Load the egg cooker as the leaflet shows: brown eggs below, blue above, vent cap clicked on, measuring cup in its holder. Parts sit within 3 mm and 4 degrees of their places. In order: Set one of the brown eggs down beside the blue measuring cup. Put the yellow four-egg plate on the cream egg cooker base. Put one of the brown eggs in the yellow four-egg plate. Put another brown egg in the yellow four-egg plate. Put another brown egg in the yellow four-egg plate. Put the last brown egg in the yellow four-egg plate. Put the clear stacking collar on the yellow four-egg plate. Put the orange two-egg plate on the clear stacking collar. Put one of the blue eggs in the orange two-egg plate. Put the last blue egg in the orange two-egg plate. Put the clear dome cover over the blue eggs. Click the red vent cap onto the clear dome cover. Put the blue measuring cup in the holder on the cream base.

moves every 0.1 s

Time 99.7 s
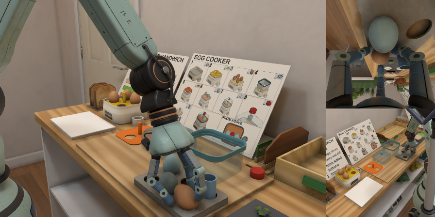C517 R512587374527591467595479522056t500465646i531518646m469518647e442461399

hold
Rt500504500m504498500
Rt500504500i497498500m504498500
Rt500504500i497498500m504498500
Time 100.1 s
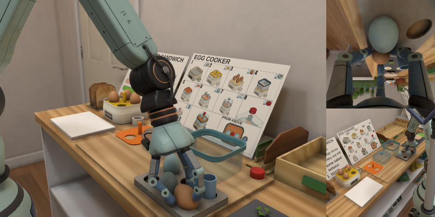C517 R512587374527591467595479522046t500469646i527516646m474515647e442461399

Rt500504500i497498500m504498500
Rt500499500i501500500m504498500
R500500500m504497500
Rt500503499i496497499m503498499
Rt500508498i491495498m507496497
Rt500511497i487493496m511494495
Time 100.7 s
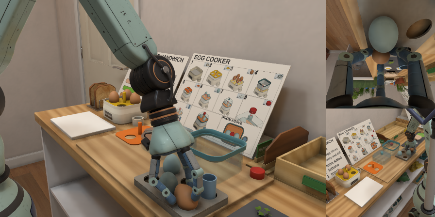C517 R512586374527590467595479522041t500471646i526515646m477513647e442461399

R500499500500500501500
R500497500501500502500i489493496
R501496499503500503500t500508497m511494495
R501497498506498506500
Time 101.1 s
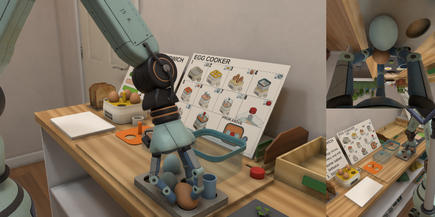C517 R512586374525592469596481521040t500472646i526515647m478513646e442461398

R502498497509497509500
R502499497511497512500
R503500498512496513500
R503500498513495512500
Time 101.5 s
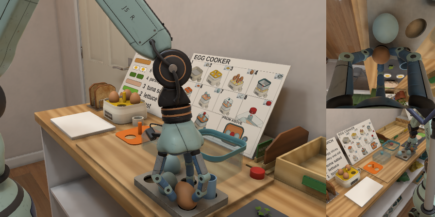C517 R513585373510598485597494524040t500472646i526515647m478513646e445463394

R503500498514495512500
R502500498514496512500
R503501498513496512500
R502501498512496510500
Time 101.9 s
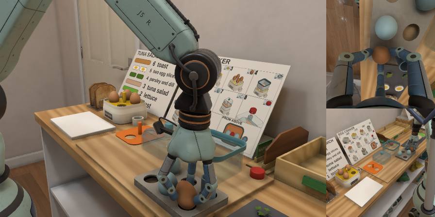C517 R513585373492599506595506530040t500472646i526515647m478513646e453469388

R502502498509497508500
R501504498506498505500
R500505499t500505499i493496498m506496498
R499503500501500501500t500501500i499499500m501499500
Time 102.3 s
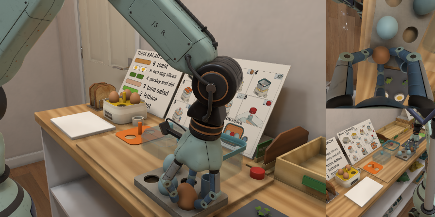C517 R514587373484597515593510534040t500472646i526515647m478513646e458473384

Rt500498500i502501500m499501500
Rt500496500i504502500m498502500
Rt500494500i506503500m493504500
Ri504502500m493504499
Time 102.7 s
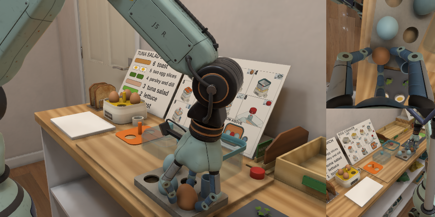C517 R513587373483597515593511534049t500467647i529517647m474515647e459473384

Ri502500500
Rm498501500
hold
Ri499500500
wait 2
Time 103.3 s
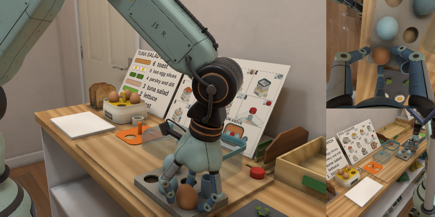C517 R513587373483597515593511534055t500465647i531518647m469518647e458473384

R500500500498500498500
R499499501496500496500
R498499502493501492500
R498499502491501489500
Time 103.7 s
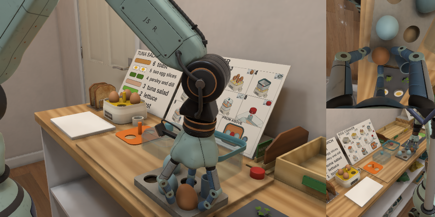C517 R513587373492599508594505533055t500465647i531518647m469518647e455470387

R497499502489501488500
R497499502488501488500
R497500502488501487500
R497500503488501487500
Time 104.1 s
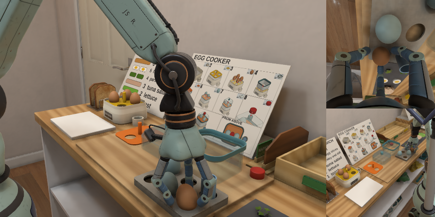C517 R513587373511599490595493532055t500465647i531518647m469518647e447464392

R497500503488501487500
R498500503490500488500
R499500502493500491500
R499500501495501495500
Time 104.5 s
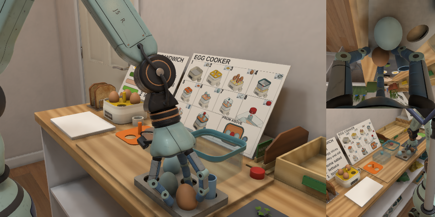C517 R512587374526594477593482533055t500465647i531518647m469518647e441461396

R499500501498500497500
hold
hold
hold
hold
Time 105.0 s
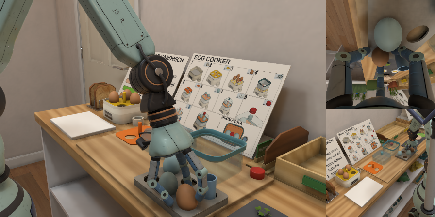C517 R512587374528593476592481533055t500465647i531518647m469518647e441461397

R501501499500501502500
R501501499500501503500
R501501498501500503500
R501501498501500503500
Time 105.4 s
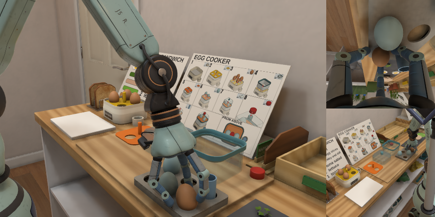C517 R512587373524594477593484533055t500465647i531518647m469518647e442461396

hold
hold
hold
Rt500505500i496497500m504498500
hold
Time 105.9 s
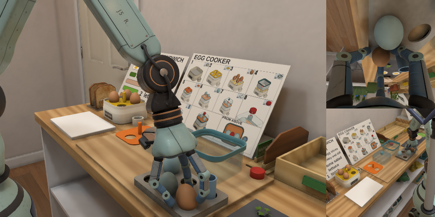C517 R513587373523595477593485532051t500467647i529517647m471517647e443462396

Rt500505500i496497500m504498500
Rt500505500i495497500m504498500
Rt500505500i495498500m504498500
Rt500501500i499500500m504497500
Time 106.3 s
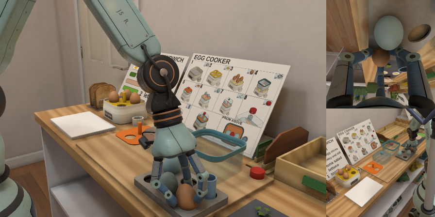C517 R512587373523595477593485532042t500472647i526515647m475514647e443462396

R500500500t500499500m504497500
Rt500502499i497498499m501499499
Rt500507498i492495497m505498498
Rt500509497i490494496m507496497
Rt500509497i489493496m509495497
